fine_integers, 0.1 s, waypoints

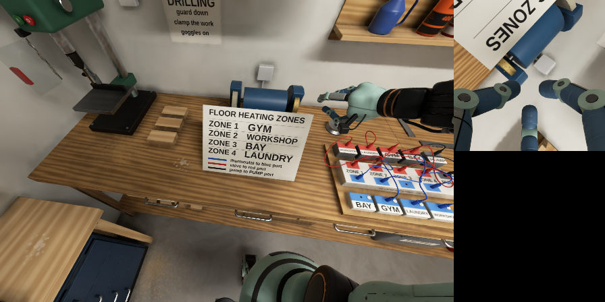R 484 -35 358, 71 41 -57, 51 25 82, 24, tips 0 -19 147, 17 10 147, -17 10 147. Base. Camera 42 219 675, 57 7 -82, 13 -99 0
48408,-3506,35802,12631,20927,11198,2369,0,-1947,14659,1700,1037,14673,-1732,1029,14662,0,0,0

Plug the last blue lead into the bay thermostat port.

48319,-3548,35823,12625,20921,11198,2424,0,-1956,14658,1693,1044,14695,-1762,1031,14659,1958,7061,0
